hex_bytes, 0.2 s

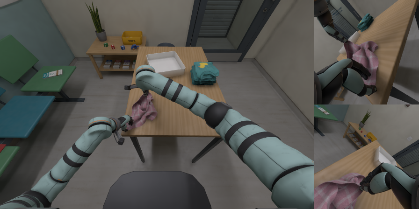R -63 472 430, -4 100 -7, -2 7 100, 0, tips 12 33 105, 18 38 104, 3 39 105. L -149 566 281, 3 100 6, -44 7 -90, 25, tips 12 -19 105, 17 -57 105, 3 -56 106. Base. Head 0 48. Camera 1400, 0 80 60, 100 0 0

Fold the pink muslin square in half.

800800800800800800FFF8008008008008008008008008007FE805800800800800EC97FA7E1800800832800802832800800800800800800
